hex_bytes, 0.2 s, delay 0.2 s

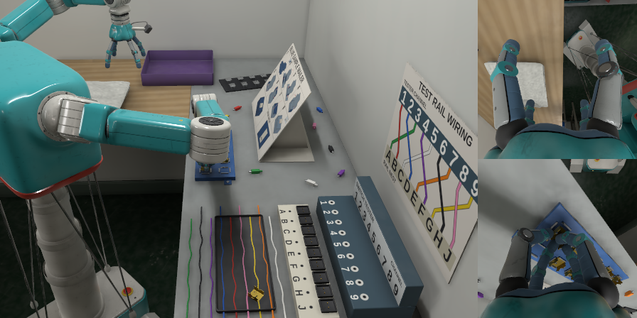R -91 827 1130, 0 100 0, -5 0 100, 22, tips 0 -17 123, 5 0 120, 0 18 123, -6 0 120. L -381 594 1424, 0 100 0, 73 0 -69, 126, tips 0 73 123, 73 0 123, 0 -73 123, -73 0 123. Base. Camera 870, 1 58 82, 100 -2 0

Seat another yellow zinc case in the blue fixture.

802801831800800800F15800800800800800800800800800800800800800800800800800800000800800800800800800800800800800800800800800800
